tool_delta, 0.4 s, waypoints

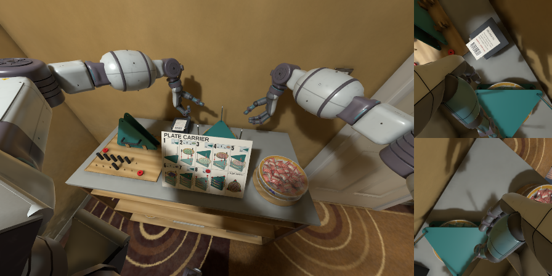R 235 458 619, -78 62 8, 61 78 -14, 32, tips 21 32 154, 30 84 154, 6 84 155. L -73 460 669, 77 62 -15, 62 -78 -6, 72, tips 22 4 154, 24 -122 155, 8 -54 106. Base. Head 22 46. Camera 708, 0 72 70, 100 0 0

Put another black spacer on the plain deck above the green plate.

R500500500500500500501t500500500i500500500m500500500 L500500500500500500514t500510497i498493499m500500488 B500500500
